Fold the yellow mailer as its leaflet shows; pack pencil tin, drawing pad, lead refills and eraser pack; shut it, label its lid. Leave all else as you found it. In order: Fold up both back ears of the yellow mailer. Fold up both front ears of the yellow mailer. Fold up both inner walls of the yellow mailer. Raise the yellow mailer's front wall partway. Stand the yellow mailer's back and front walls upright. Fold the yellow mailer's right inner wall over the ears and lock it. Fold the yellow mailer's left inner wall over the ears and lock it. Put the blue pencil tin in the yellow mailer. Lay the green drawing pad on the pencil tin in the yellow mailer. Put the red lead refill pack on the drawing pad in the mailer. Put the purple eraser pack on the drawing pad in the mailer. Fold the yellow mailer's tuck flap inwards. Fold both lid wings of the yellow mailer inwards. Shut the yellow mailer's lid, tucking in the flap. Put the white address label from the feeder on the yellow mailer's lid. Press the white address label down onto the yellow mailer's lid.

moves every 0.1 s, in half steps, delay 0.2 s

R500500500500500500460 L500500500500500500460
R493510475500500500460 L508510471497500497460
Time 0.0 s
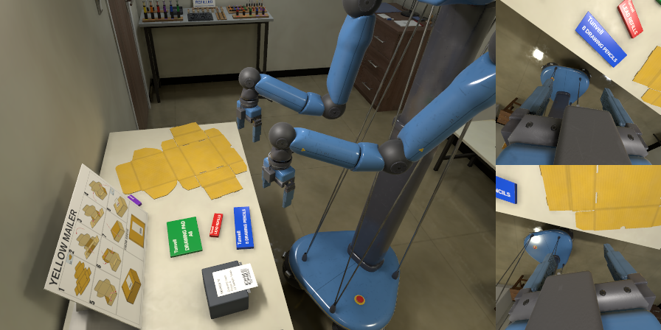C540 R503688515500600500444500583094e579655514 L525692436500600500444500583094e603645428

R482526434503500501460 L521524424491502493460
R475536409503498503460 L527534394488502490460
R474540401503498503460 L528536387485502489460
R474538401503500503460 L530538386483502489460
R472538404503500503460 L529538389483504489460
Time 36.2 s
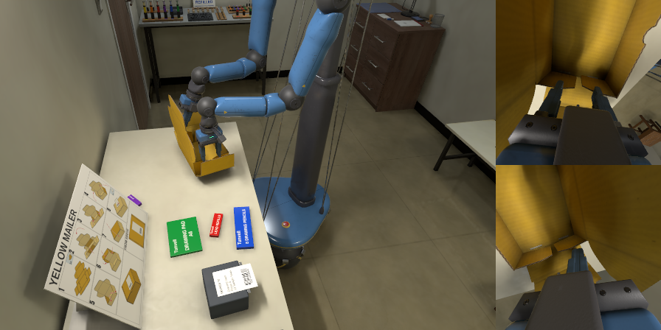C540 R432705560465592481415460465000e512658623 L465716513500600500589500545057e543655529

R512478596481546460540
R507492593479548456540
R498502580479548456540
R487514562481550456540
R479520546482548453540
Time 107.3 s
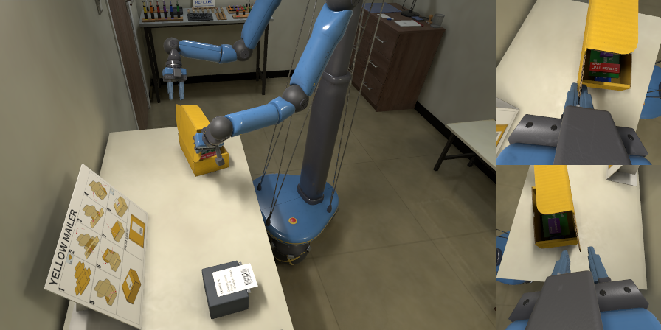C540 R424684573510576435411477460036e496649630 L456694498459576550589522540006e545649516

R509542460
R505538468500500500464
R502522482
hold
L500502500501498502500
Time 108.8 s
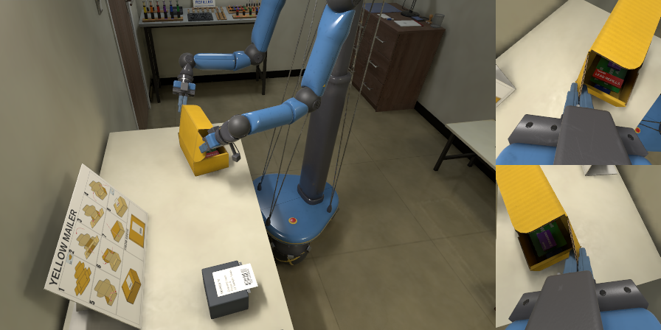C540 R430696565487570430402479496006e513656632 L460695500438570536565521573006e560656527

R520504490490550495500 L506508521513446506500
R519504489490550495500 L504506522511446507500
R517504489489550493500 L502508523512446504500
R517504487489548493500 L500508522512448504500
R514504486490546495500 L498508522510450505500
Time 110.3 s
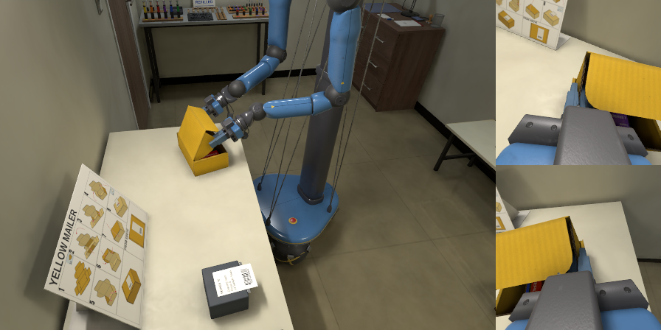C540 R443701559417545466463502593006e537658643 L465701514418539458453498588006e590658540

R510522505489498528500 L506526504489504521500
R508520504491496527500 L505524502488504519500
R506518504492496524510 L504522500489504517500
R504512500495496515500 L501514502493504511500
hold
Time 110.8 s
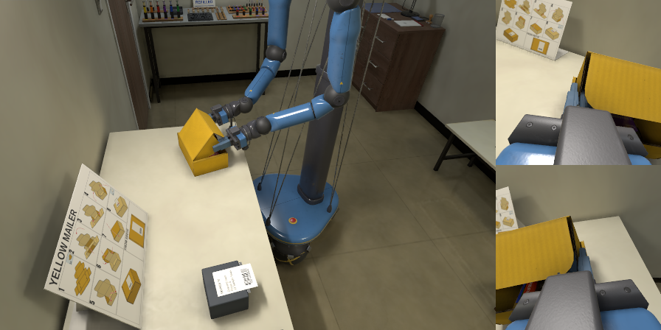C540 R446707561409517462462503593006e537658642 L467706516412516456455497589006e589658540

hold
hold
L500500500500500500500
hold
hold
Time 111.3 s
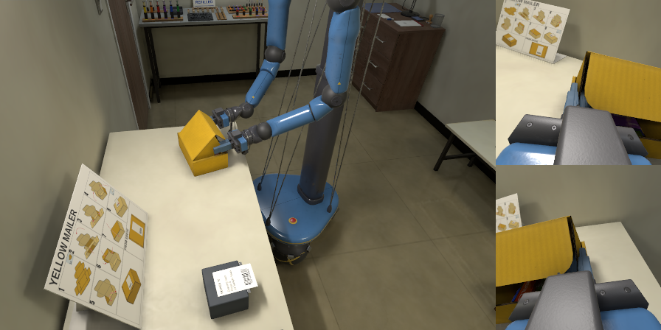C540 R447708561409510461461502592006e535658641 L467708516410510457457498590006e587658540

R508498504
R549492522502500499500
R591488538508496499500
R592482534526486497500
R570478516545478496500
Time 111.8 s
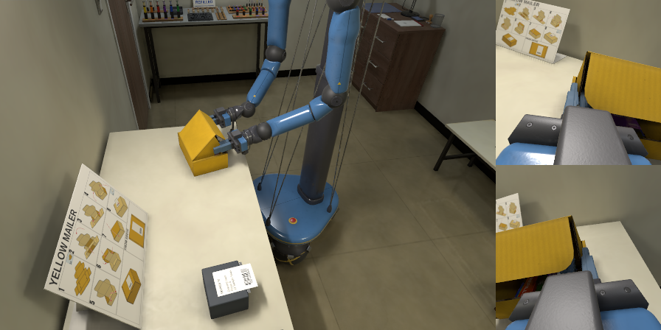C540 R451708563409511461461502592016e538658645 L467708516410510457457498590006e587658540

R544480498552478496500
R526482488550482496500
R517480483549484494500 L497502499
R513482482548482493500
R509484484548482491540
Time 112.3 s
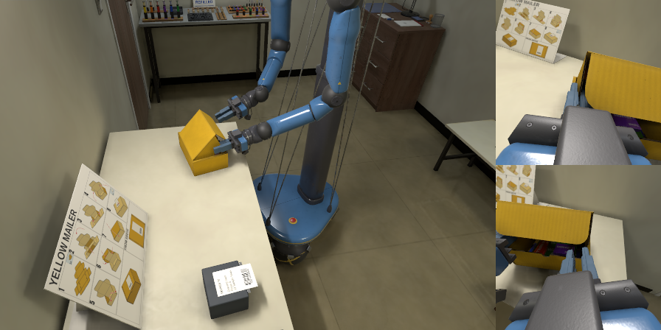C540 R469703566417531455446471579016e543655662 L468708516410510457457498590006e587658540

R503482484546480487540
R499482481545476483540
R495480476546474481540
R489478472547468476527
R486476467548462474500
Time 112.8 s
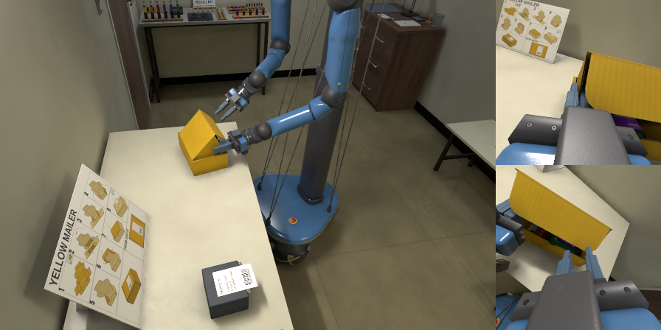C540 R470697561430560460429450549034e542656658 L467708516410510457457498590006e587658540

R478474463547456472500
R472472459545452471500
R467472457545452472500
R466476459544452475500
R471486468537460480500
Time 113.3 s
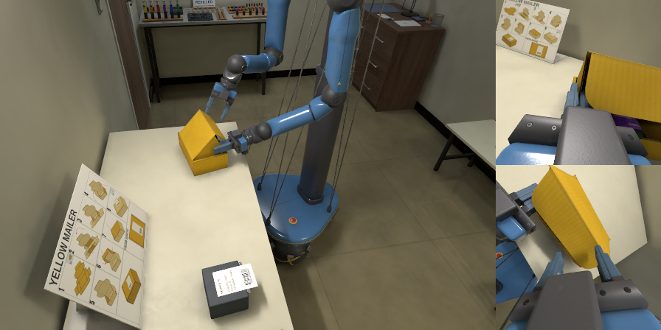C540 R465690552462588473408460497061e530658633 L467708516410510457457498590006e587658540

R482502481527474488500
R493534492515486494500
R498554501
R501538502
R501512502
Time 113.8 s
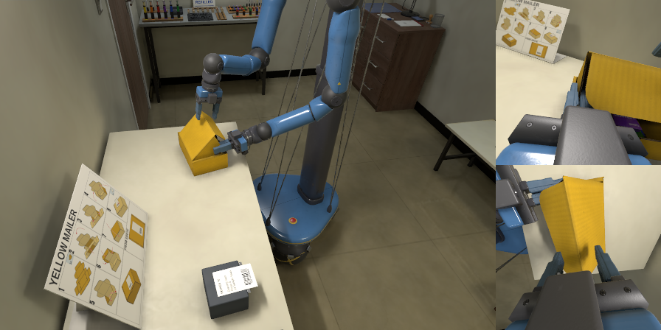C540 R459690544483598492411481459061e514652612 L467708516410510457457498590006e587658540

R500500500
hold
L500500500500500500510
hold
hold
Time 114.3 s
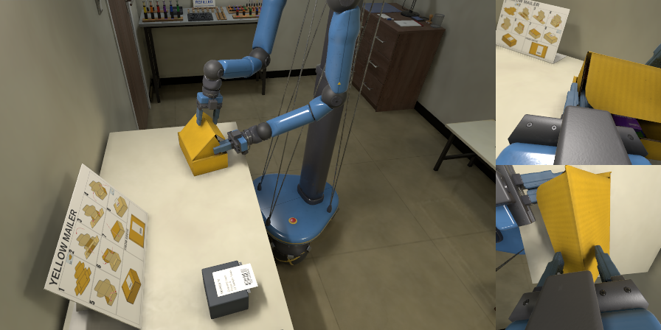C540 R459695545483598492411481459061e515652613 L467708516410510457457498590006e586658540

hold
L508498505
L544494522
L577490533
L572486522
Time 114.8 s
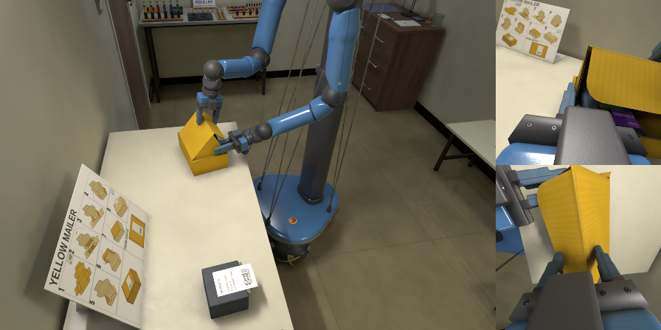C540 R459695545483598492411481459062e515652613 L469708517410510457457497590016e587658540

R500502500499500503487 L557482498
R496512500494502513500 L559472469
R492520501488504526480 L562468455
R495526504485502533500 L541480472
R500530506484502536500 L514494493
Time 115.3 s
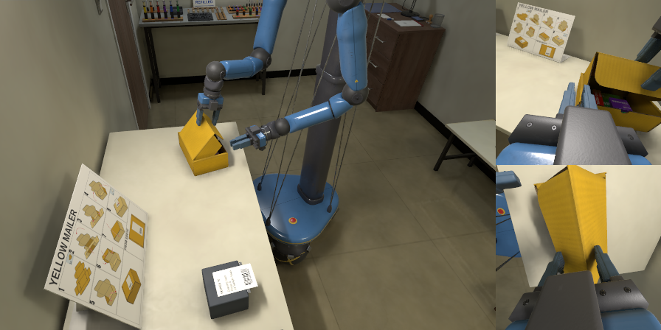C540 R458697544476596489412474461052e517653614 L488703516410511457457497590016e606654538

R505530507487500533497
R507530506490500525500
R508528505494500513500
R508526505500500500525 L497500499
R514528508505500490500
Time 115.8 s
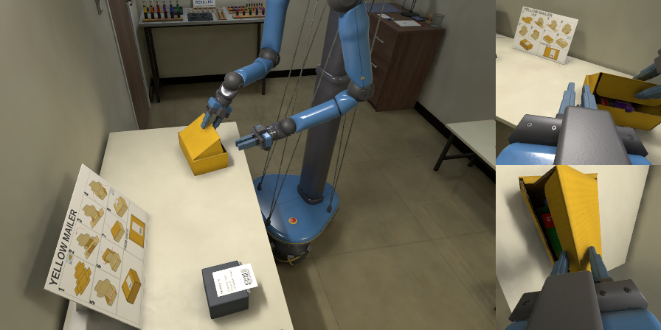C540 R459704545450584478423446466039e527657627 L492701514410510457457498590016e611652541

R519528510508500482531
R519528510509500479500
R519530510508502482500
R516532509506502487500
R511532507505500490500
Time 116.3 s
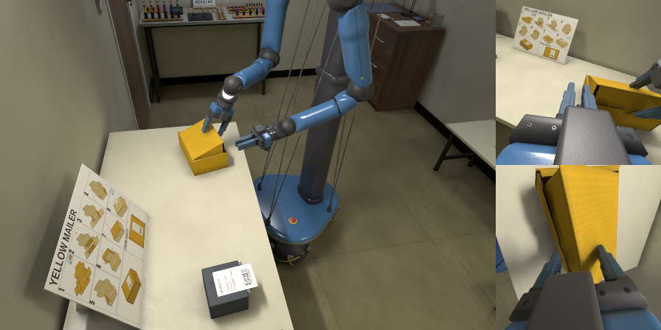C540 R464710547460590482418456464071e527657627 L491701514410510457457497590016e611652541

R508530504
R505526502
R503522501
R501516502
R501508502
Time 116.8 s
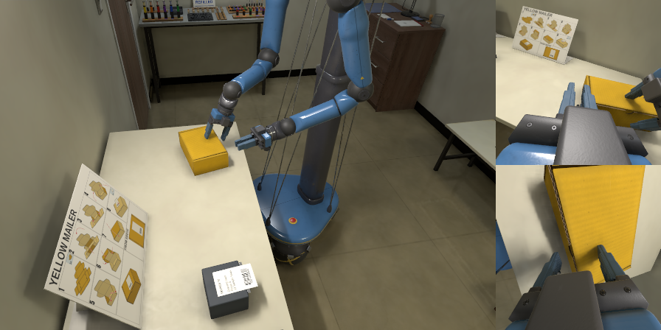C540 R466718548465592485415462463071e527657626 L491701514410510457457497590016e611652541

R501502502
R501484502
R500462500
R499448498
R500452500
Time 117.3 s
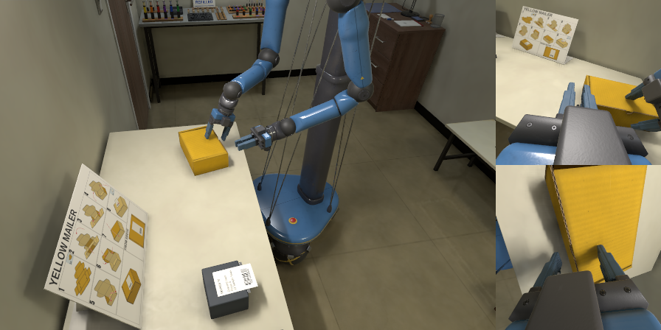C540 R466716549465593485415462463070e527657626 L491701514410510457457497590016e611652541

R500472500
R500490500
hold
hold
R484492525501520521470
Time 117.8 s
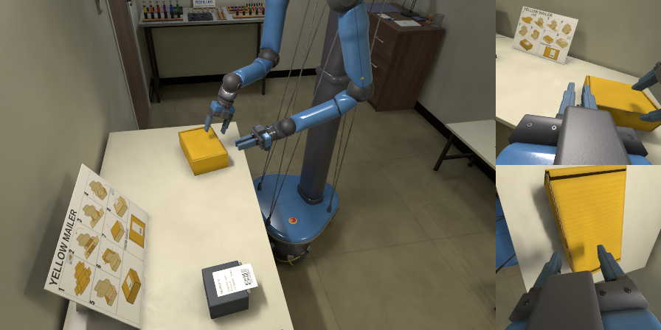C540 R466708549465593485415462463070e527657626 L491701514410510457457497590016e611652541

R466484553504542539500
R462480565502548546500
R461478568503548548500
R458478571505548547500
R455478574505548547500
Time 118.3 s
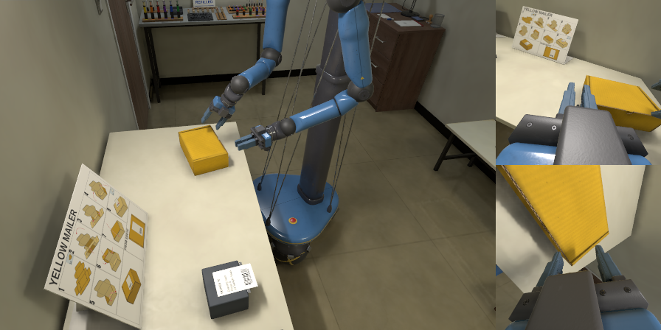C540 R459705560439579501421440486056e530658630 L491701514410510457457497590016e611652541

R453478575503548548500
R451476576503550548500
R451476580505550547500
R456476576506546545500
R473484547503528526500
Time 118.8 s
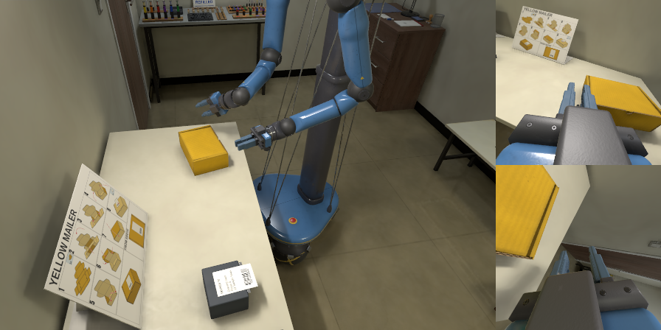C540 R447699581419545538456411513040e530658630 L491701514410510457457497590016e611652541

R491494516
R501500502501502502500
hold
hold
R500500500
